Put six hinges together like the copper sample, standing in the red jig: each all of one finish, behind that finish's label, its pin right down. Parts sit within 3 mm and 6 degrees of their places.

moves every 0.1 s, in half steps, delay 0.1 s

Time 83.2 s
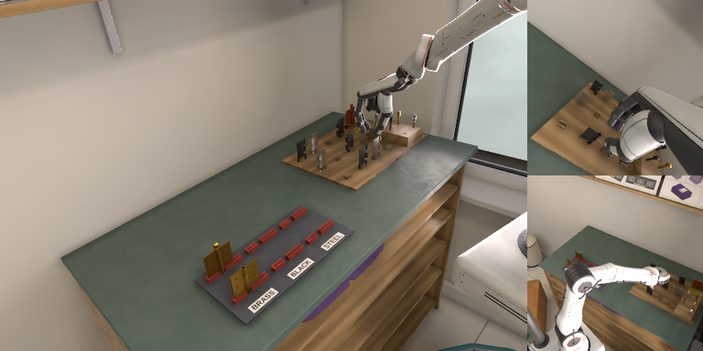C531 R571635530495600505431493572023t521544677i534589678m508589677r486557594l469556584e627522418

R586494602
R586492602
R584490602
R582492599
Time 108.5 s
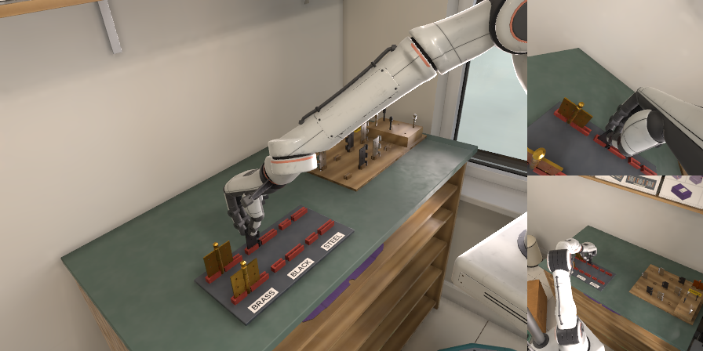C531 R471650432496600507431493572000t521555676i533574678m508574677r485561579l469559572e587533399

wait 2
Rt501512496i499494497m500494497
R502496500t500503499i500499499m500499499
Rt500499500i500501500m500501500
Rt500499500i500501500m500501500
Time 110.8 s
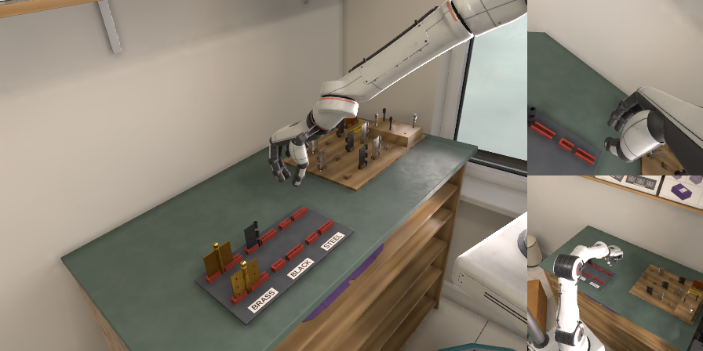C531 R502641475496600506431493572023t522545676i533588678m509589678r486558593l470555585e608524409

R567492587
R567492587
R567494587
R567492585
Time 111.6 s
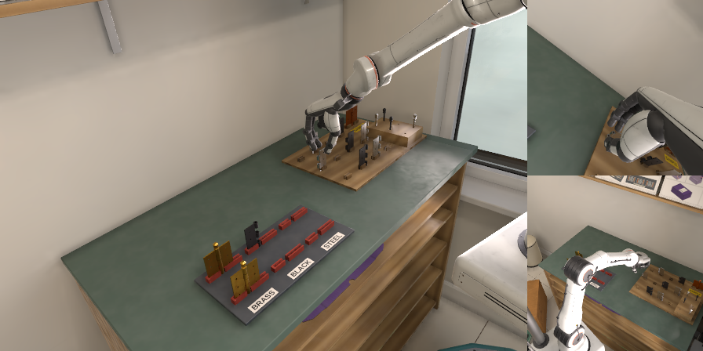C531 R529639514496600505431493572023t522545676i533588678m509589678r486557594l470555585e614525420

R569494588
R568494583
R568494583
R564496580
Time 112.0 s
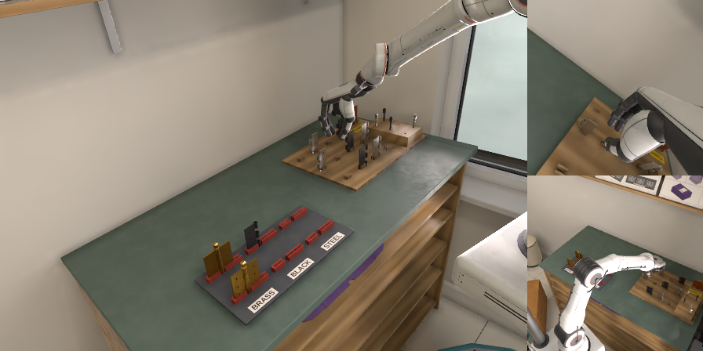C531 R544638533496600505431493572023t522545676i533588678m509589678r486557594l470555585e617528429

R559496575
R549498560
R534502544
R522512526
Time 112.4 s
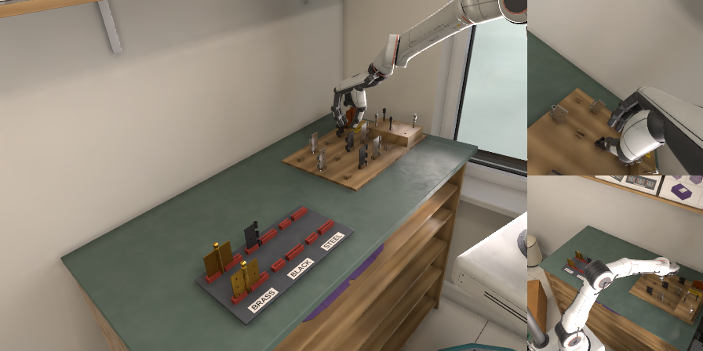C531 R556638550495600505431493572023t522545676i533588678m509589678r486557594l470555585e619533438

R513522514
R505520503
R502512500
R500506498
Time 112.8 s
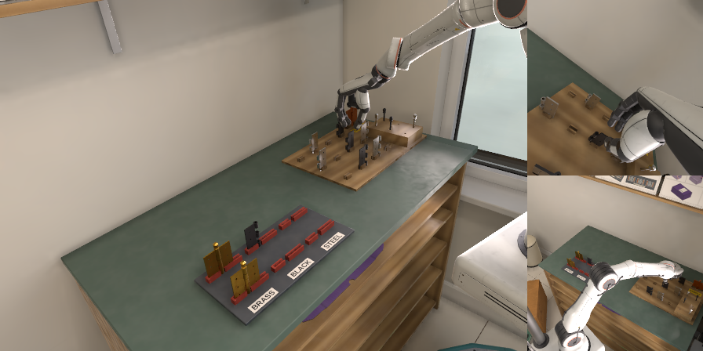C531 R559642554495600505431493572023t522545676i533588678m509589678r486557594l470555585e619535442

hold
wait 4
R500498498
hold
hold
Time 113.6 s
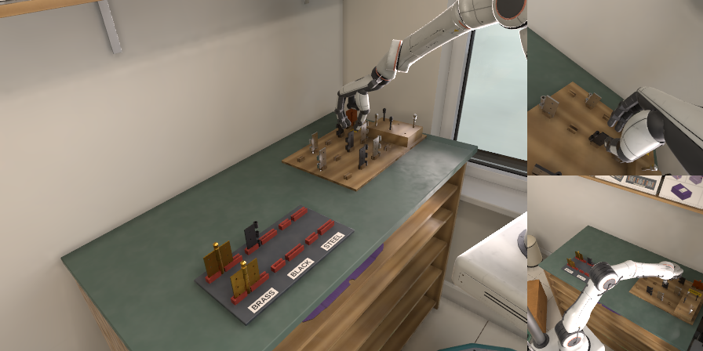C531 R559643554496600506431493572023t522545676i533588678m509589678r486557594l470555585e619535443

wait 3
R501510496t500504500i501496500m500495500
R501522496
R500530498498500501500t500504500i500496500
R500528498t500504500i500495500m500495500
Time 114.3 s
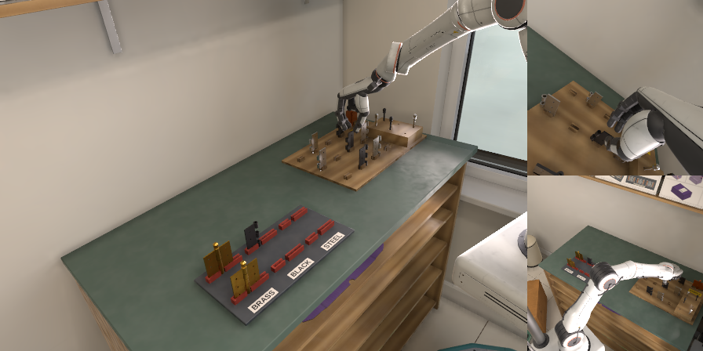C531 R559645554496600506431493572017t522547676i534586678m509585678r486557594l470555585e618536443

R500520498t500504500m500495500
R500510498t500504500i500495500m500495500
Rt500504500i500495500m500495500
Rt499504500i500495500m500495500
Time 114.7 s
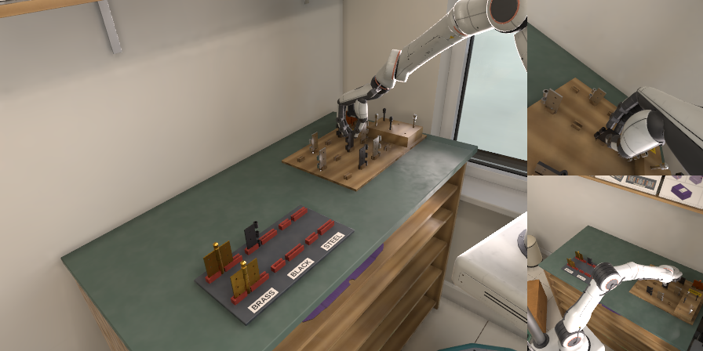C531 R558650554495600504431493572007t522552676i534580678m509579678r486557594l470555585e618538445

R502498499t499504500i500495500m500495500
Rt499500500i500499500m500499500
Rt501507497i499497498m500497498r500500498l500500498
Rt502515494i498494497m500494496r500500496l501500496
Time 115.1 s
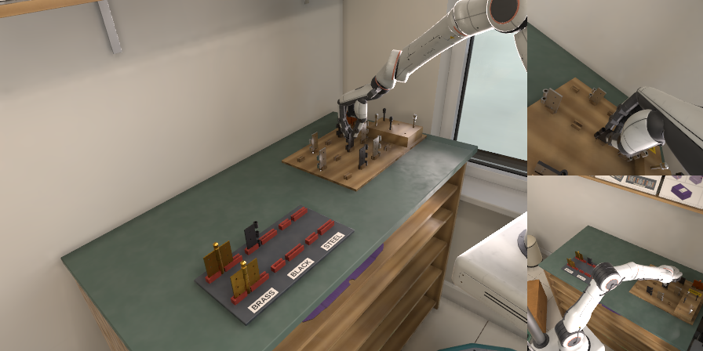C531 R558650554495600505431493572001t521554677i534576678m509575679r486557594l470555585e618538445

Rt502520492i498492496m500492495r500500496
Rt502518494i498492497r500500496l501501496
R500494498m499492496r500500496l501501496
R500482498r500501496
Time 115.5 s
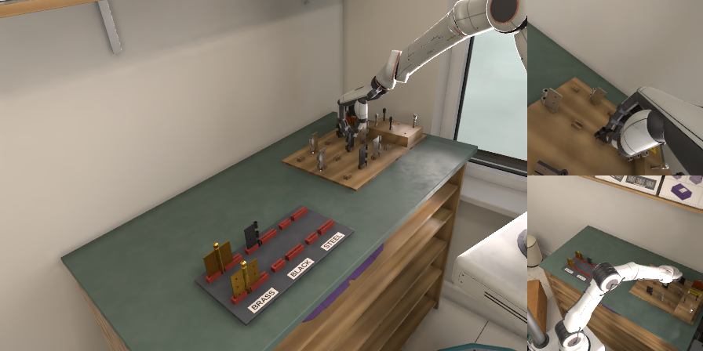C531 R559650554495600505431493572000t522556676i534576677m509575677r486557589l470556581e618538445

R501466496r500501496l500501497
R496446491i498491497r500501496l500501497
R490438483
R478446465r500501496l500501497
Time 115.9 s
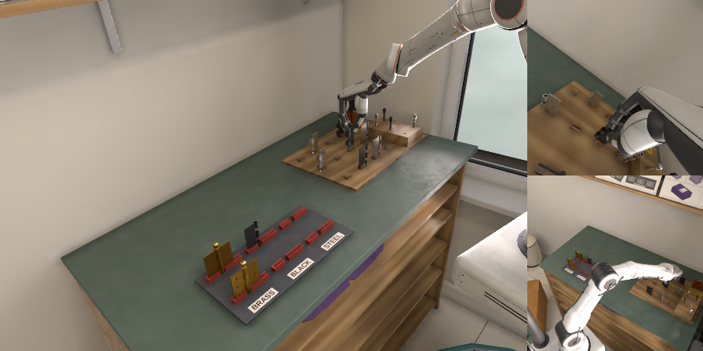C531 R558644553495600505431493572000t522557676i534576678m509575677r486558584l470557576e619535442

R466466448500500498500
R452484430
R441496417r499502498l500501498
R438500412
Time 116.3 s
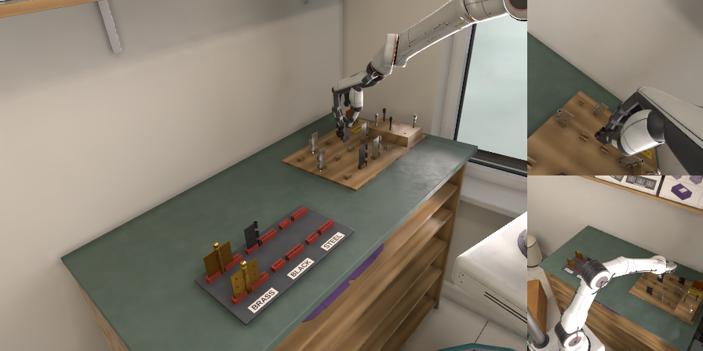C531 R551636543495600505431493572000t522556676i534575678m509575677r486558581l469558573e618530433

R438500412
R438500410
R438500410500500500500
R438500410
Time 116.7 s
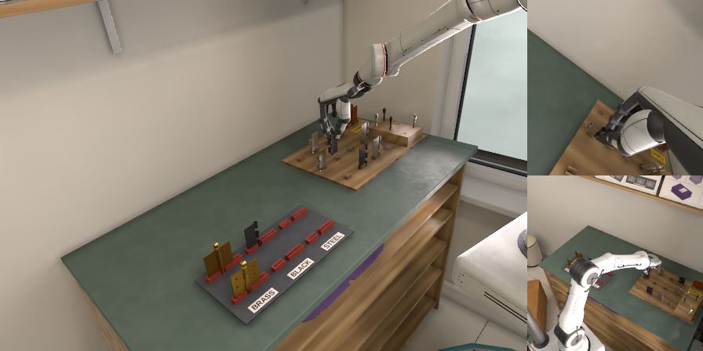C531 R537636523496600506431493572000t522556676i534575678m509575677r486560579l469559572e616526423

R437500408
R438500410
R436500410
R436500410
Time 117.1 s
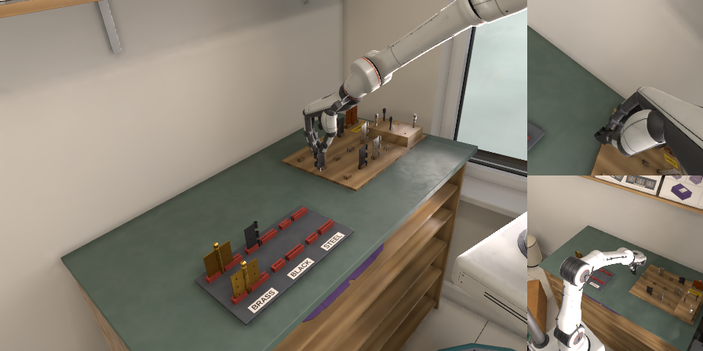C531 R524637503496600507431493572000t522556676i534575678m509575677r486560579l469559572e615523414

R438500410
R441502409
R439502408
R438502410
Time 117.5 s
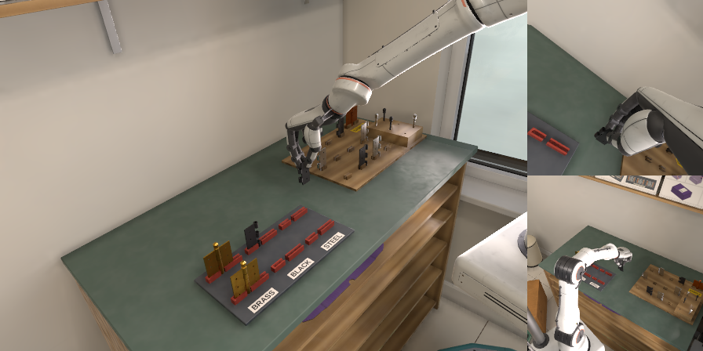C531 R510637483496600507432493573000t522556676i534575678m509575677r486560579l469559572e613523409

R438502410
R439502408498500500500
R442500413
R444500418
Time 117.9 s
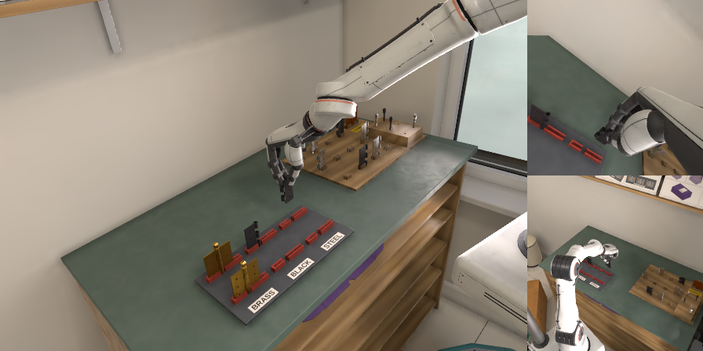C531 R496638463497600507432493573000t522556676i534575678m509575677r486560579l469559572e607524405

R449500425
R461504441
R473508458
R486516474
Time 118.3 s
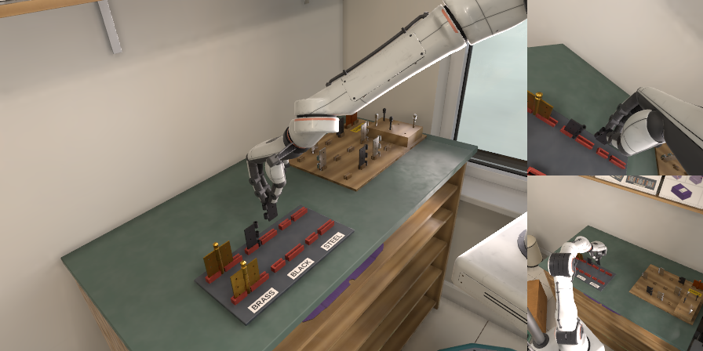C531 R485639447497600507432493573000t522556676i534575678m509575677r486560579l469559572e601526401

R493522486
R499520496
R502512499500500502500
hold
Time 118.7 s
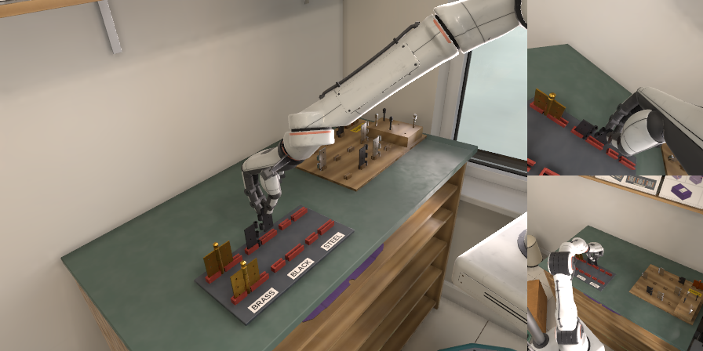C531 R482643443497600506432493573000t522556676i534575678m509575677r486560579l469559572e597527401

R502498500
hold
hold
hold
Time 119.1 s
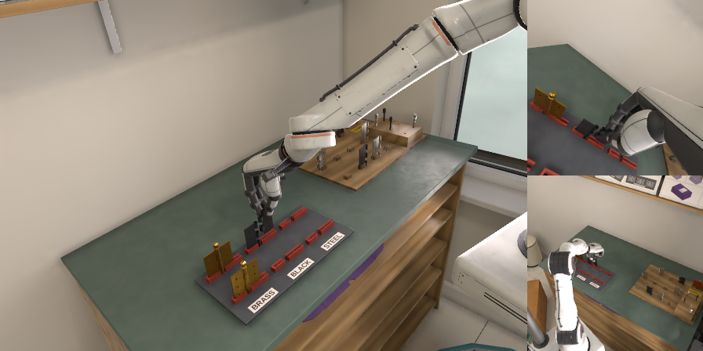C531 R482644443497600506432493573000t522556676i534575678m509575677r486560579l469559572e597527401

hold
R504496501
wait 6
R502500499
R502504499498498501500
R502508499495496503500
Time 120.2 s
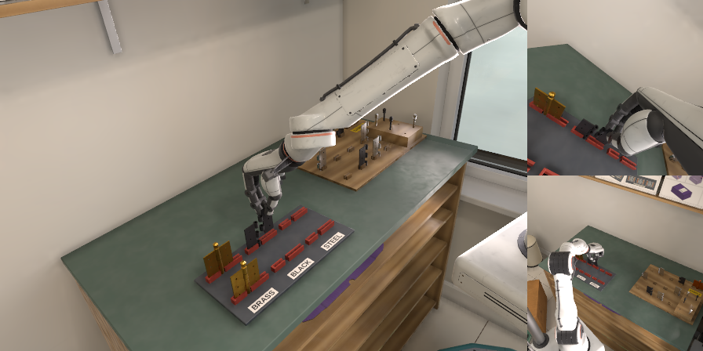C531 R482644443497600506432493573000t522556676i534575678m509575677r486560579l469559572e597527401

R502508500495496503500
R502508500
R504510499
R504510499
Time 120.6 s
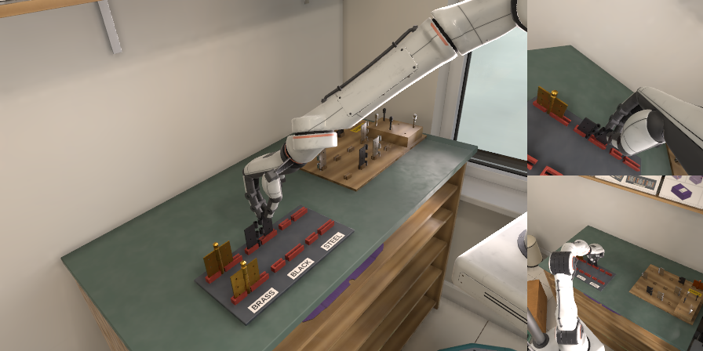C531 R482646443495600503430494571000t522556676i534575678m509575677r486560579l469559572e597528402

R502508499
R502508499
R502510499
R502508500
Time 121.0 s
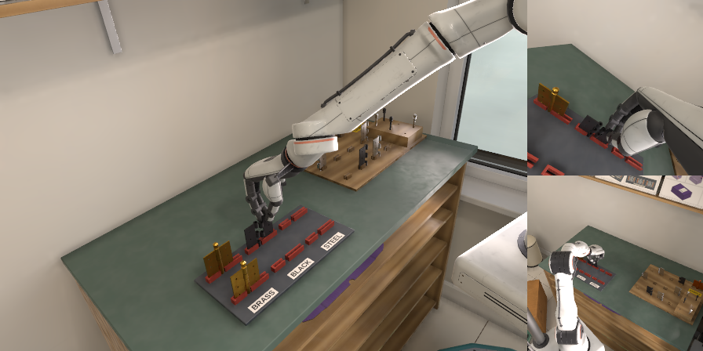C531 R482649443495600503430494571000t522556676i534575678m509575677r486560579l469559572e596528402

R502506500
R502498499
hold
hold
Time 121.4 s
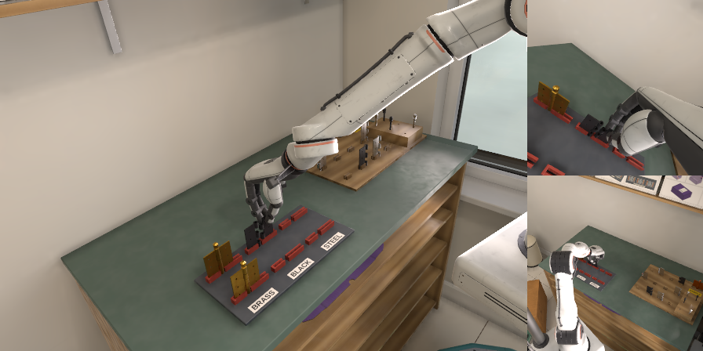C531 R482650443495600503430494571000t522556676i534575678m509575677r486560579l469559572e595528402

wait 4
R500498498
R499496496
R495496495
R494498492
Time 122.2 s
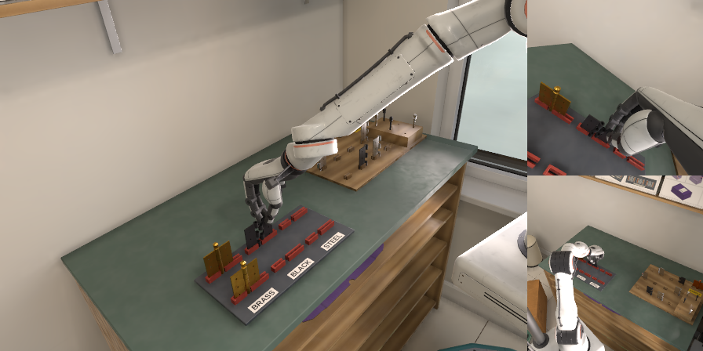C531 R482650442495600503430494571000t522556676i534575678m509575677r486560579l469559572e595529402

R496498493
R496496493
R496498493
R495498495
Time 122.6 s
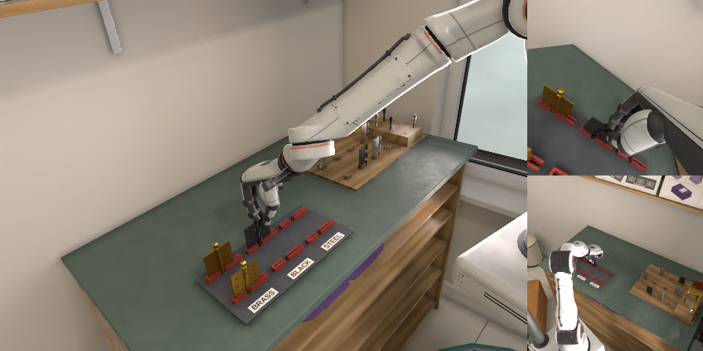C531 R480650441495600503430494571000t522556676i534575678m509575677r486560579l469559572e594529402

hold
hold
R502498499i498492497m499493497r500501500
Rt501508498i499496499m500496499
R502500499t500499500i500501500m501500500r500499500
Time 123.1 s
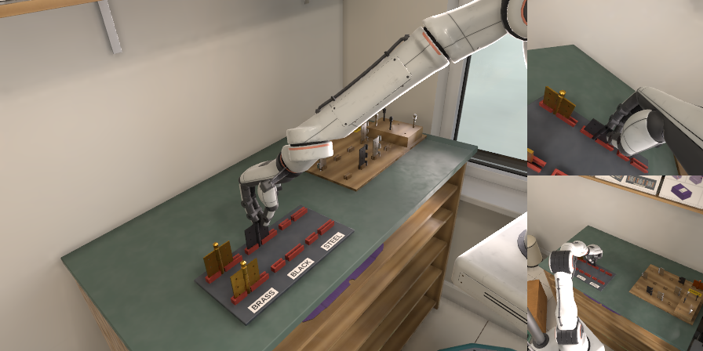C531 R479650440495600503430494571000t522556676i534575678m509575677r486560579l469559572e594529402

Rm500501500r500499500
Rt500499500i500502500m500502500
Rt500498500i500502500m499502500
R502496500t500497500i500503500m500503500
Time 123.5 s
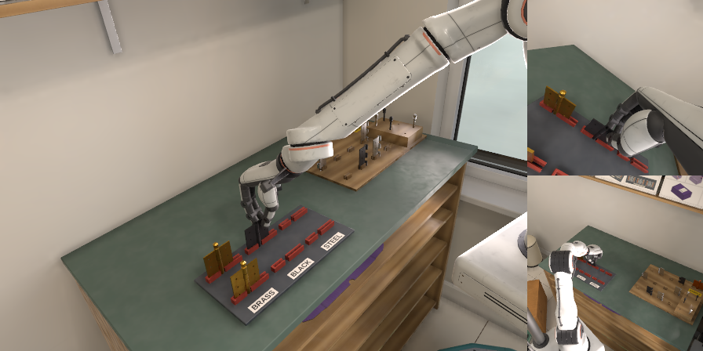C531 R479650440495600504430494571002t522554676i534577678m509577678r486560580l469559572e593529402

R502484500t500490500i500510500m500510500r500499503l500500504
R504470501t500492500i500510500m500510500r500498508l500498505
R511464507r500498507l501497509
R520466518t500498500m500503500l501498504
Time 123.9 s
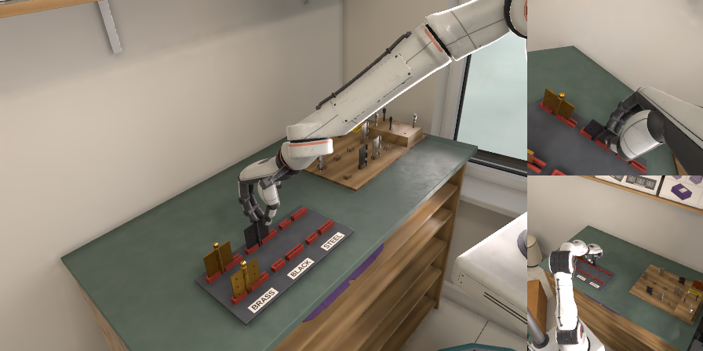C531 R479647440495600504430494571018t521547676i534586678m509586678r486558583l469558575e595529401

R538478536r500500503l501500502
R556488557r500500503l500500502
R569494571
R575492577r500500503l500500502
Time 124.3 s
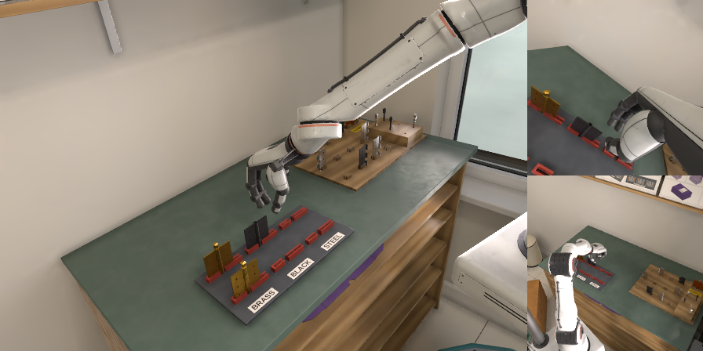C531 R487642448495600504430494571022t522545676i534589678m509588678r486557589l469557580e602526403

R579492578r500500503l501500502
R577492577r500500503l501500502
R577492579502502499500
R579490580l500499502
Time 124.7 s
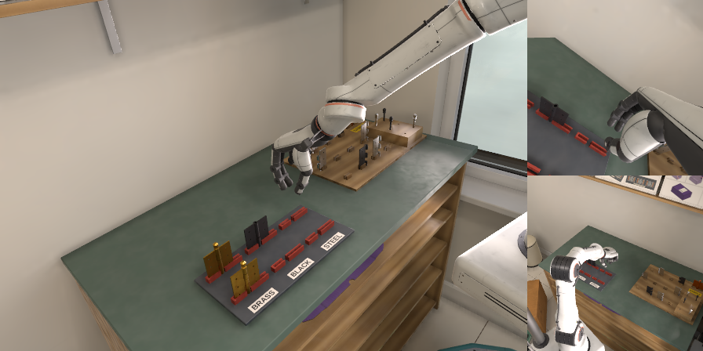C531 R501641463494600503430494571023t522545676i534589678m509589678r486557592l469556583e611523405

R577490577r500500501
R577490577
R574492574
R569492569
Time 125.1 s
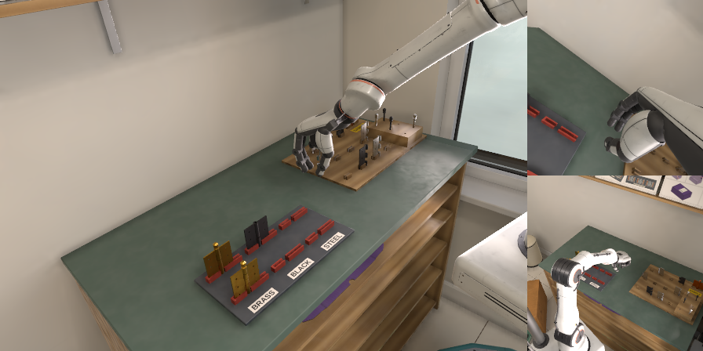C531 R519640483495600503430494572023t522545676i534589678m509589678r486557594l469555585e618521407

R566492566502500499500l501500500
R566492566
R569492569
R574494574
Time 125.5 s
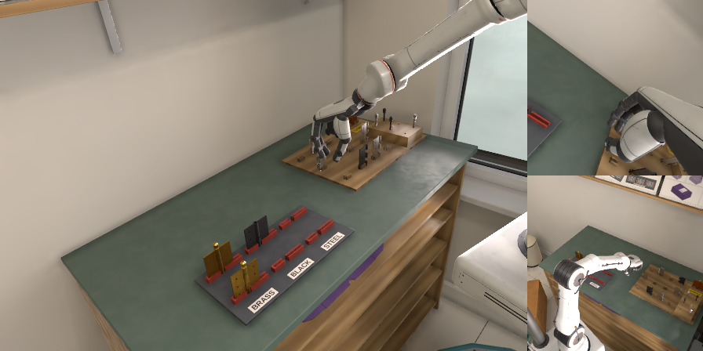C531 R533638498494600504430493572023t522545676i534589678m509589678r486557594l470555585e621521410

R577494577
R579492578
R579492578502502499500
R579494578
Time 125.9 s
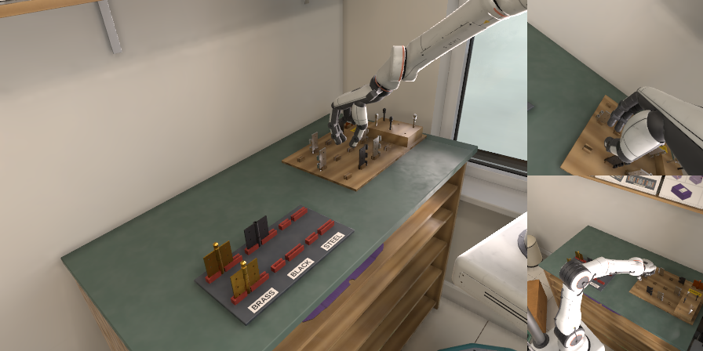C531 R549637516494600504430493571023t522545676i534589678m509589678r486557594l470555585e623522415

R577492577
R578492575
R579492578
R579492578
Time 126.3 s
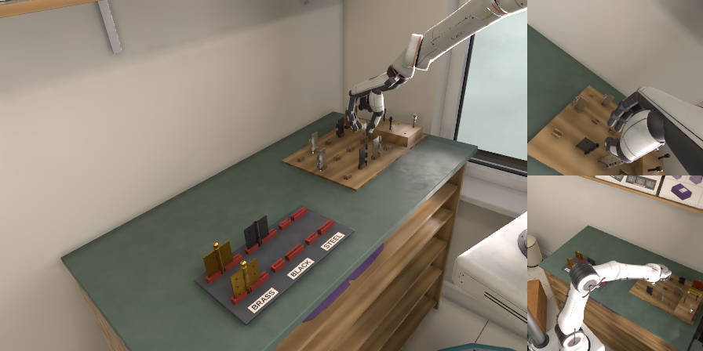C531 R566635533494600504431493572023t522545676i534589678m509589678r486557594l470555585e625525424

R576492575
R577492577
R576492575
R569492569
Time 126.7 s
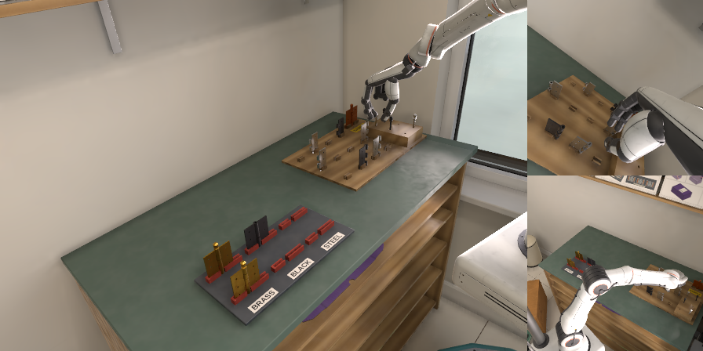C531 R582634551494600504431493572023t522545676i534589678m509589678r486557594l470555585e629529436

R561494561
R548498547
R533506531
R520516518
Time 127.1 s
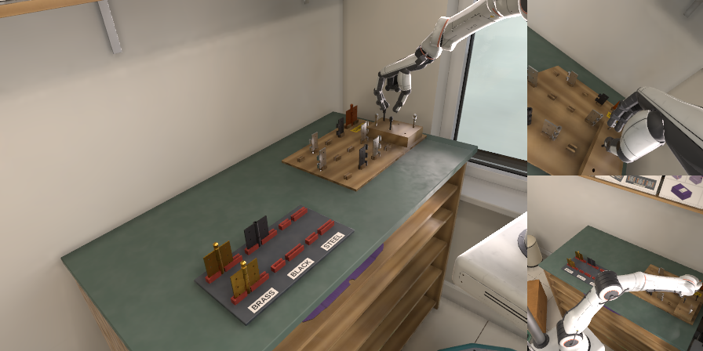C531 R596633565494600504431493572023t522545676i534589678m509589678r486557594l470555585e632536446

R508520508502500499500
R503516503
R500510498
hold
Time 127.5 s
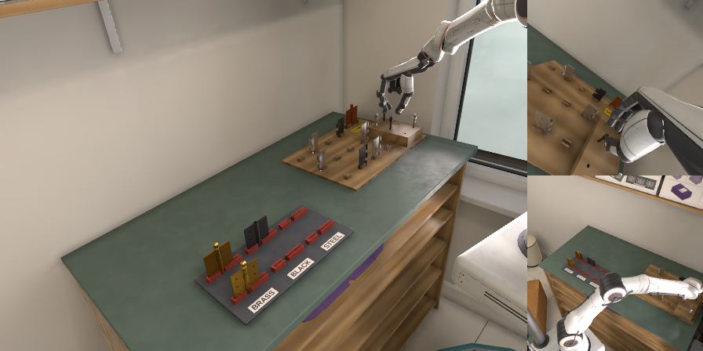C531 R598637569495600504431493572023t522545676i534589678m509589678r486557594l470555585e633538449

hold
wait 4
R499498498
hold
hold
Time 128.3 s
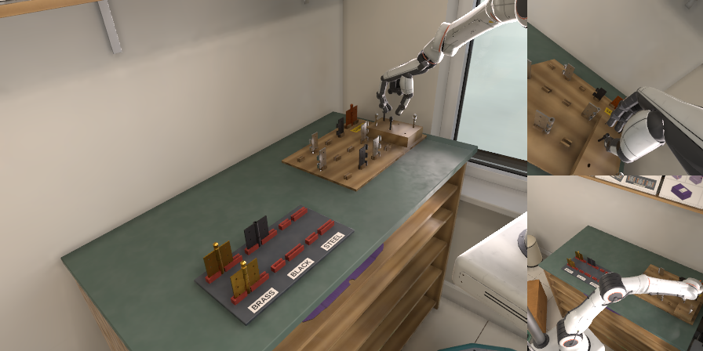C531 R598638568495600505431493572023t522545676i534589678m509589678r486557594l470555585e633538449

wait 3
R500510498t500504500i500495500m500495500
R502520499502500500500
R502528499i500495500m500495500
R502526499t500503500i500495500m500495500
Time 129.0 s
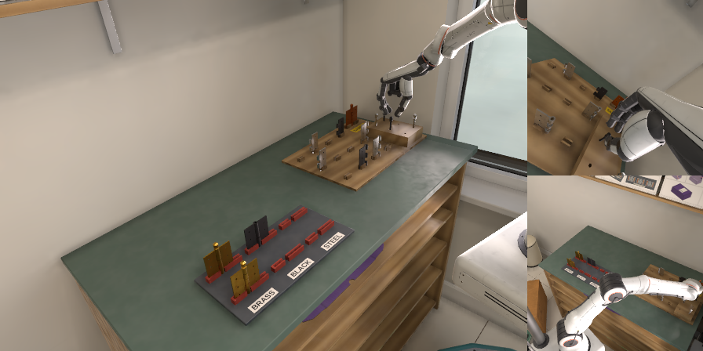C531 R598640568495600505431493572016t522547676i534585678m509585678r486557594l470555585e633539450

R501520496t500503500i500495500m500495500
R500510498i500495500m500495500
R500502498t500503500i500495500m500495500
Rt499503500i500495500m500495500
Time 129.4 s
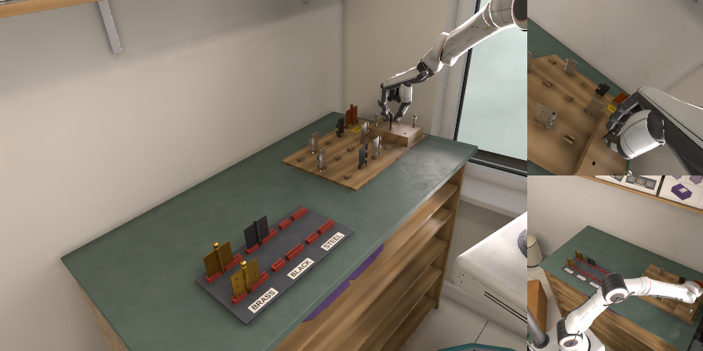C531 R598645568495600505431492572007t522551676i534579678m509579678r486557594l470555585e633540451

Rt499503501i500495500m500495500
Rt499500500i499498499m500499499
Rt501505498i499497498m500497498r500500498l500500498
Rt502511495i498495497m499495496r500500496l501500496
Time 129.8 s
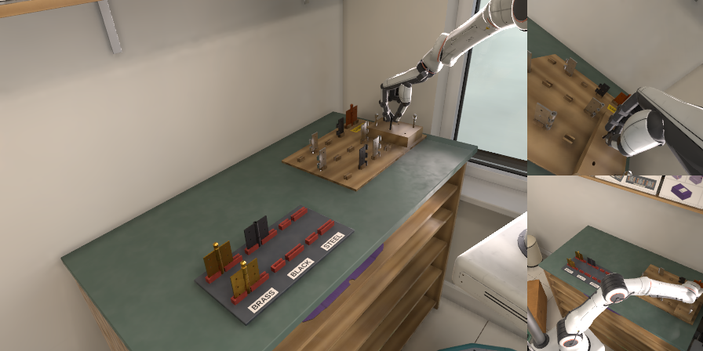C531 R598645569495600506431492572002t521552677i534576679m509576679r486557594l470555585e633540451

Rt502514495i498493497m499493496r500500496
Rr500500496l501501496
R500496498t500510497i499494498m500495498r500500496l501501496
R500484498t500507498i499495499m500496499r500500496
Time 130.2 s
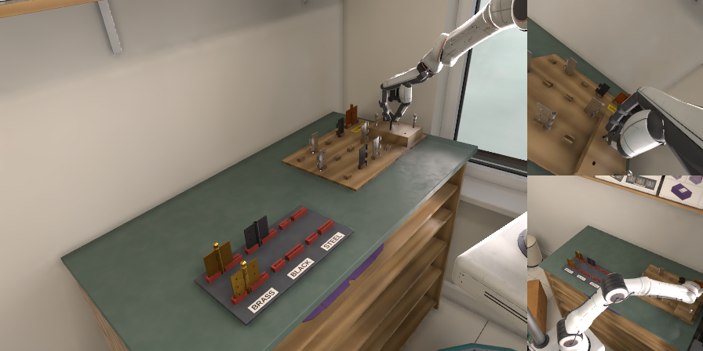C531 R598645568495600506431492572000t522555675i534575678m508575677r486557590l470556581e633540451

R500466498r499501496l500501497
R500442498r499501496l500501497
R497428495r499501496l500501497
R491434487t500509497m500496498r500501496l500501497
